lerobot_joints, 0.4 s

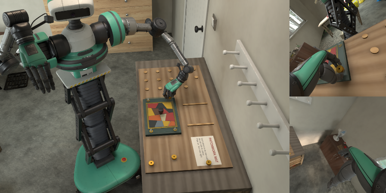R joints 120 43 -66 65 -103 106 -160, 508 -305 691, 0 0 -100, 100 0 0, 96, tips 15 -12 123, 21 106 124, 4 106 125, -13 107 122, -28 104 102. L joints -4 77 -27 83 119 -75 -121, 268 434 63, -2 -4 -100, 23 97 -4, 24, tips 15 -25 125, 24 -64 126, 7 -64 126, -9 -40 66, -21 -39 59. Torso joints 442. Base. Camera 1401 -438 1319, -64 39 -66, 54 84 -4
{"right_j1.pos": 120.3, "right_j2.pos": 42.7, "right_j3.pos": -65.8, "right_j4.pos": 65.2, "right_j5.pos": -103.2, "right_j6.pos": 105.6, "right_j7.pos": -160.5, "right_grip.pos": 100, "right_thumb_x.pos": 14.9, "right_thumb_y.pos": -12.1, "right_thumb_z.pos": 123.1, "right_index_x.pos": 21.1, "right_index_y.pos": 105.7, "right_index_z.pos": 124.2, "right_middle_x.pos": 3.9, "right_middle_y.pos": 106.3, "right_middle_z.pos": 125.3, "right_ring_x.pos": -12.5, "right_ring_y.pos": 106.7, "right_ring_z.pos": 121.6, "right_little_x.pos": -28.1, "right_little_y.pos": 104.4, "right_little_z.pos": 102.2, "left_j1.pos": -3.5, "left_j2.pos": 77.1, "left_j3.pos": -26.7, "left_j4.pos": 82.6, "left_j5.pos": 118.8, "left_j6.pos": -75.2, "left_j7.pos": -120.8, "left_grip.pos": 25, "left_thumb_x.pos": 15.4, "left_thumb_y.pos": -25.1, "left_thumb_z.pos": 124.6, "left_index_x.pos": 24.0, "left_index_y.pos": -63.8, "left_index_z.pos": 126.1, "left_middle_x.pos": 6.7, "left_middle_y.pos": -64.1, "left_middle_z.pos": 125.6, "left_ring_x.pos": -9.4, "left_ring_y.pos": -40.4, "left_ring_z.pos": 65.8, "left_little_x.pos": -20.9, "left_little_y.pos": -38.6, "left_little_z.pos": 59.3, "t1.pos": 441.9, "forward.pos": 0.0, "left.pos": 0.0, "turn_left.pos": 0.0}

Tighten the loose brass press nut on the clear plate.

{"right_j1.pos": 120.3, "right_j2.pos": 42.6, "right_j3.pos": -65.8, "right_j4.pos": 65.2, "right_j5.pos": -103.3, "right_j6.pos": 105.6, "right_j7.pos": -160.4, "right_grip.pos": 100, "right_thumb_x.pos": 14.9, "right_thumb_y.pos": -12.0, "right_thumb_z.pos": 123.1, "right_index_x.pos": 21.1, "right_index_y.pos": 105.6, "right_index_z.pos": 124.3, "right_middle_x.pos": 3.9, "right_middle_y.pos": 106.3, "right_middle_z.pos": 125.3, "right_ring_x.pos": -12.6, "right_ring_y.pos": 106.7, "right_ring_z.pos": 121.6, "right_little_x.pos": -28.2, "right_little_y.pos": 104.3, "right_little_z.pos": 102.2, "left_j1.pos": 8.7, "left_j2.pos": 69.6, "left_j3.pos": -31.4, "left_j4.pos": 79.5, "left_j5.pos": 103.0, "left_j6.pos": -92.0, "left_j7.pos": -133.2, "left_grip.pos": 6, "left_thumb_x.pos": 15.4, "left_thumb_y.pos": -32.5, "left_thumb_z.pos": 123.1, "left_index_x.pos": 23.4, "left_index_y.pos": -56.6, "left_index_z.pos": 124.6, "left_middle_x.pos": 5.8, "left_middle_y.pos": -59.9, "left_middle_z.pos": 124.5, "left_ring_x.pos": -9.9, "left_ring_y.pos": -40.6, "left_ring_z.pos": 65.1, "left_little_x.pos": -20.7, "left_little_y.pos": -39.1, "left_little_z.pos": 58.6, "t1.pos": 441.9, "forward.pos": -0.3, "left.pos": 0.0, "turn_left.pos": 0.0}
